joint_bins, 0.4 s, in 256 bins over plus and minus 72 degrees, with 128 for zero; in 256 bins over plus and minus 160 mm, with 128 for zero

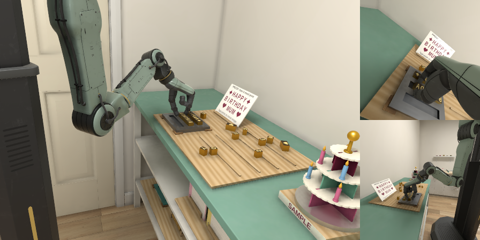R joints -17 0 118 -27 -88 38, 551 64 49, 5 -2 -100, 89 -46 5, 11, tips 19 36 148, 21 77 150, 8 54 75, -13 52 68. Torso joints 635. Base. Camera -246 -674 452, 68 63 -38, 70 -71 6

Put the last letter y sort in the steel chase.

128 129 132 127 122 127 24 128 128 128 128 128 128 128 128 128 128 128 128 128 128 128 128
